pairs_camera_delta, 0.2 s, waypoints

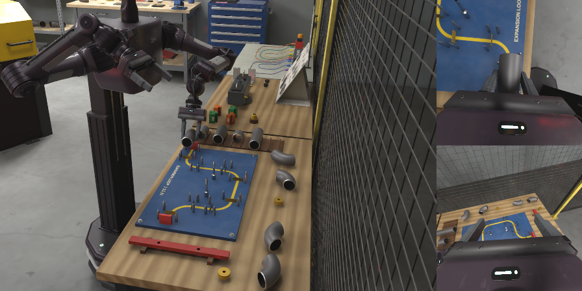R -187 -199 1292, 77 63 -8, -40 39 -83, 110. L -117 -34 1701, -11 99 -1, -98 -11 18, 48. Base. Camera 818, 2 -89 -45

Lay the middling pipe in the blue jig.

R: position x=+0 y=+0 z=+0 rotation rx=+0.0 ry=+0.0 rz=-0.1 | L: position x=+0 y=+2 z=+1 rotation rx=-0.1 ry=+0.0 rz=+0.0 grip=-10
